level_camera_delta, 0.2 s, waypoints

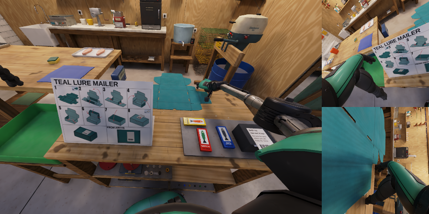R 352 488 691, 44 74 51, -72 -5 69, 92, tips 13 -7 124, 23 100 125, 6 101 125, -10 40 66, -22 39 59. L -369 165 195, 0 100 0, 32 0 -95, 96, tips 15 12 123, 23 -106 124, 6 -106 125, -10 -40 66, -21 -39 60. Base. Head -19 40. Camera 501, 2 70 71, 100 -3 0

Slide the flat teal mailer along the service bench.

R500502500500500500499t502500500i501500500m500500500r500500500l500500500 L500500501500500500500t500500500i499500500m500500500r500500501l500500501 B500500500
